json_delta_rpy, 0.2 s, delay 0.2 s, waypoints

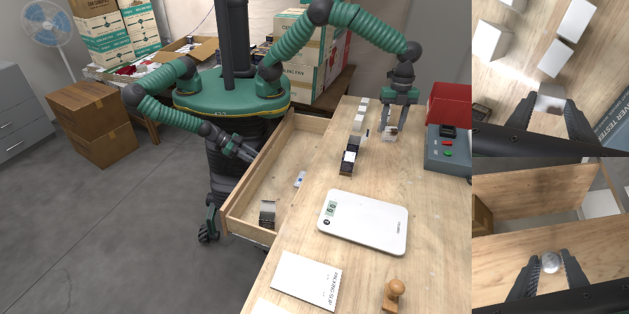R 286 171 60, 7 87 -49, -100 8 -1, 36. L 240 671 231, 14 0 -99, -3 100 0, 46. Base. Camera 1227 389 852, -74 -25 -62, -24 97 -9

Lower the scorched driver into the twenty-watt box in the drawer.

{"right": {"position": {"x": -0.5, "y": -0.1, "z": -0.1}, "rotation": {"roll": 0.0, "pitch": 0.0, "yaw": 0.5}, "grip": 0.23}, "left": {"position": {"x": 0.3, "y": -1.6, "z": 20.1}, "grip": 0.32}, "base": {"forward": 0.3, "left": 0.5, "turn_left": 0.0}}
